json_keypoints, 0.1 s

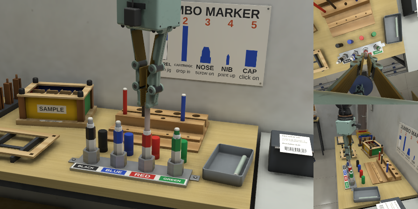R 752 -343 194, 1 0 -100, -43 -90 0, 11. Camera -163 -594 508, 92 23 -33, 25 -97 2
{"arm": {"points": [750.3, -343.0, 314.0, 758.3, -329.4, 194.0, 744.9, -357.6, 194.0]}}

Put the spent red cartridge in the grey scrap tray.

{"arm": {"points": [751.1, -344.5, 354.0, 757.3, -332.0, 234.0, 745.4, -356.9, 233.9]}}
